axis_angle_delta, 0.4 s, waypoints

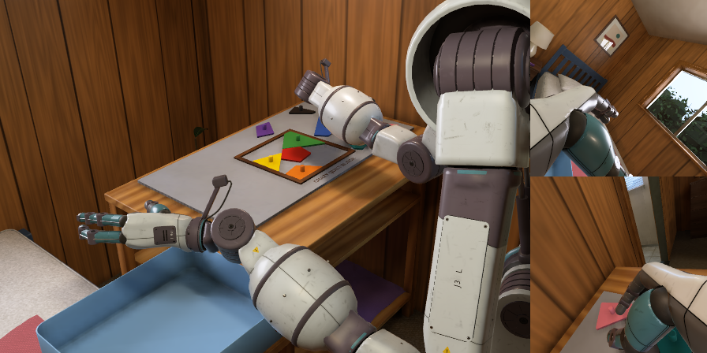R 560 -638 82, 10 -75 -65, -100 -7 -7, 14, tips 21 34 153, 23 82 154, 9 55 93. L 631 385 239, 95 -26 -18, -29 -94 -16, 119, tips 21 14 152, 30 -130 154, 6 -130 154. Base. Camera -173 1083 865, 48 -73 -48, -85 -53 -4

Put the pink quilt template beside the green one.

right position: -4.8 -4.9 -1.2; rotation: 0.01 0.07 -1.00 18.1; thumb: 0.0 0.0 0.0; index: 0.0 0.0 0.0; middle: 0.0 0.0 0.0
left position: 0.1 0.1 0.0
base: 0.0 0.0 0.0
